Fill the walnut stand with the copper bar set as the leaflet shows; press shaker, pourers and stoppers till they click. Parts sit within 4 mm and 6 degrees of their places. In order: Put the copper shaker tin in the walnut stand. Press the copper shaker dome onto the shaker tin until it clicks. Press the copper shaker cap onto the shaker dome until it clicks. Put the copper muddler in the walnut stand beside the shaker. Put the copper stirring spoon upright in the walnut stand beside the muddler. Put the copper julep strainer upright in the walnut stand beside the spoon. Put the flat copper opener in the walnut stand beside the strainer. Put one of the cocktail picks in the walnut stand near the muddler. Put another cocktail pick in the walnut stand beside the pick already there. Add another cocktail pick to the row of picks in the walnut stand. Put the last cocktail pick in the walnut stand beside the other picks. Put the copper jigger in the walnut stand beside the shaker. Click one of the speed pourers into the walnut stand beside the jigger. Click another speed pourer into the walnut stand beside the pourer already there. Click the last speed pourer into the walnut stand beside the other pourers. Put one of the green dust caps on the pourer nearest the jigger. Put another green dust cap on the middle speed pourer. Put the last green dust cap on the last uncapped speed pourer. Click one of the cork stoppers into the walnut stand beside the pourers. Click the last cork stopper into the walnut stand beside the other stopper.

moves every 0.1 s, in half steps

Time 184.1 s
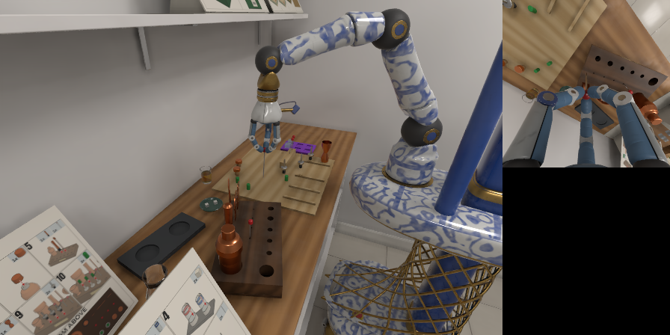C530 R508590433498600500478500402007t500488646i510505646m489506646e588509444

R464518402500462498500
R465526404500464500500
R465538408498466500500
R468548415498468500500
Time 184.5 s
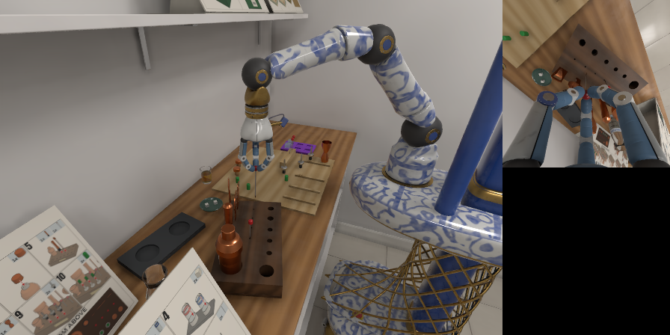C530 R500595412500600500505500400007t500488646i510505646m489506646e577518437

R476558439500476500500
R487558463500486500500
R494546483498494502500
R497530494498498502500
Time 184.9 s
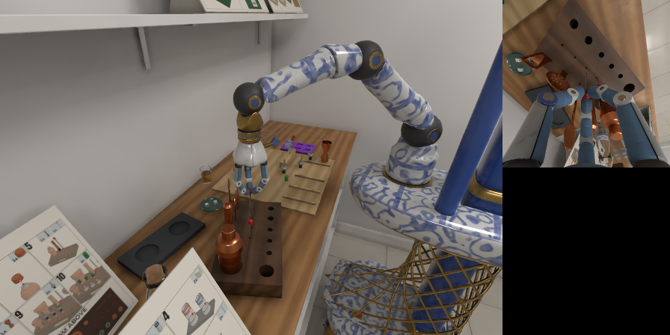C530 R497606403500600500517500401007t500488646i510505646m489506646e570526433

R500514500
hold
hold
hold
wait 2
